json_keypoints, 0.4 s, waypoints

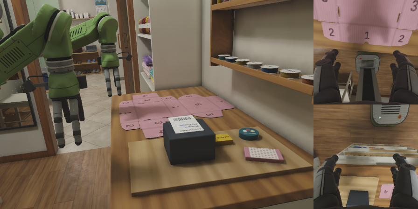R 414 -323 955, 0 1 -100, 0 100 1, 126, tips 18 -74 147, 18 74 147, -18 74 147, -18 -74 147. L 544 39 958, 0 1 -100, 0 -100 -1, 126, tips 18 74 147, 18 -74 147, -18 -74 147, -18 74 147. Base. Camera 508 -912 1193, 21 92 -32, 97 -24 -6
{"right": {"points": [414.4, -324.3, 1075.2, 414.1, -396.2, 954.5, 414.1, -250.1, 955.9], "thumb": [18.4, -73.8, 146.7], "index": [18.4, 73.6, 146.7], "middle": [-18.4, 73.6, 146.7], "ring": [-18.4, -73.6, 146.7]}, "left": {"points": [544.1, 38.4, 1078.0, 543.8, -33.6, 957.3, 543.8, 112.5, 958.6], "thumb": [18.4, 74.0, 146.6], "index": [18.4, -74.1, 146.5], "middle": [-18.4, -74.1, 146.5], "ring": [-18.4, 74.1, 146.5]}, "base": [0.0, 0.0, 0.000]}

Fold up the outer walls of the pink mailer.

{"right": {"points": [413.6, -311.4, 1078.9, 413.4, -384.9, 959.2, 413.4, -238.8, 958.6]}, "left": {"points": [543.3, 51.4, 1076.9, 543.1, -22.1, 957.2, 543.0, 124.0, 956.6]}, "base": [3.6, 71.4, -0.076]}
